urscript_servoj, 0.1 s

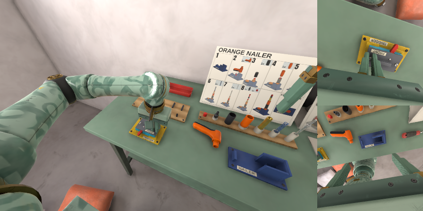R joints 131 43 -87 104 -115 134 -165, 469 -200 279, -1 -1 -100, 0 -100 1, 110. L joints 91 42 -80 118 121 -117 -64, 455 161 48, 0 0 -100, -4 100 0, 8. Torso joints 211. Base. Head 24 43. Camera 200 33 449, 67 29 -69, 40 -92 0
servoj([2.2803, 0.7567, -1.5176, 1.8142, -2.0084, 2.3411, -2.8842]) # right
rq_move(0) # right
servoj([1.5803, 0.7349, -1.3988, 2.0615, 2.1127, -2.0490, -1.1117]) # left
rq_move(237) # left
set_torso([0.211])
set_base([0.000, 0.000, 0.0000])
set_head([0.4117, 0.7557])

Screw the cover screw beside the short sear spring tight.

servoj([1.5949, 0.7328, -1.4175, 2.0596, 2.1084, -2.0300, -1.0137]) # left
rq_move(203) # left
set_base([0.000, 0.000, -0.0002])
